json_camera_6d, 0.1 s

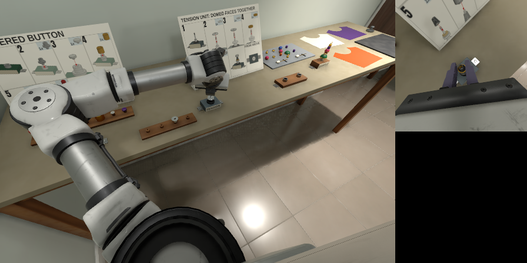R 55 -170 666, 8 0 100, 99 10 -8, 19. Base. Camera 1351, 0 -64 -77
{"arm": {"position": [0.055, -0.170, 0.666], "rotation": [0.100, -0.995, -0.009, 0.992, 0.100, -0.081], "gripper": 0.019}, "base": [0.000, 0.000, 0.000]}

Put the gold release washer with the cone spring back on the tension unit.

{"arm": {"position": [0.055, -0.166, 0.671], "rotation": [0.100, -0.995, -0.008, 0.992, 0.100, -0.081], "gripper": 0.000}, "base": [0.000, 0.000, 0.000]}
